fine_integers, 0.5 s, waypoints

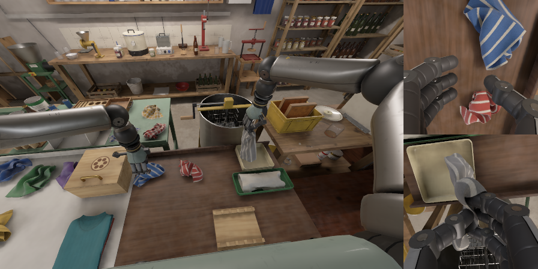R 609 -319 287, 0 -1 -100, 2 100 -1, 0, tips 0 -5 143, 23 2 145, 0 12 148, -23 0 144. L 507 232 186, -1 0 -100, 100 -1 -1, 32, tips 0 26 145, 23 -24 147, 0 -24 146, -23 -24 147. Base. Camera 136 -9 775, 68 -7 -73, -11 -99 0
60919,-31940,28651,-361,-31371,128,0,0,-531,14341,2303,168,14484,0,1182,14806,-2303,26,14397,50697,23167,18603,-22218,-22082,96,3191,0,2552,14483,2303,-2377,14653,0,-2409,14648,-2303,-2371,14662,0,0,0

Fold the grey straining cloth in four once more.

61050,-27686,29293,-953,-31355,137,0,0,124,14001,2303,170,14473,0,267,14431,-2303,72,14485,50642,23122,18634,-22149,-22243,218,3153,0,2567,14478,2303,-2365,14645,0,-2420,14642,-2303,-2382,14656,-14,9,-1
